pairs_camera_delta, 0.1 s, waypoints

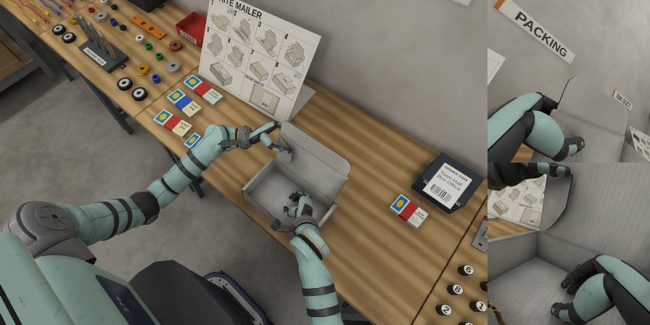R 135 119 844, -35 5 94, 57 -78 25, 23, tips 13 21 104, 18 57 105, 3 57 105. L 122 -44 745, 77 59 -26, -59 80 6, 16, tips 13 -26 104, 18 -53 105, 3 -56 104. Base. Camera 1678, -8 -47 -88

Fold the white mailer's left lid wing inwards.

R: position x=+2 y=+5 z=+10 rotation rx=-0.7 ry=-0.5 rz=+0.7 grip=+8 thumb thumb_x=+0 thumb_y=+0 thumb_z=+0 index index_x=+0 index_y=+0 index_z=+0 middle middle_x=-3 middle_y=+16 middle_z=+5 | L: position x=+2 y=-4 z=-4 rotation rx=+10.1 ry=+7.4 rz=-5.1 grip=+47 thumb thumb_x=+0 thumb_y=+31 thumb_z=+0 index index_x=+0 index_y=-23 index_z=+1 middle middle_x=+0 middle_y=-20 middle_z=+1 | base forward=+0 left=+0 turn_left=+0.0
